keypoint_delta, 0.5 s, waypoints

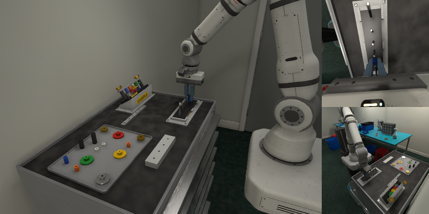R 117 409 883, 0 100 0, -91 0 42, 11. Base. Camera 457, -1 46 89, 100 2 0

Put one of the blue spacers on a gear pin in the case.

R500509500490500505510500495 B500500500
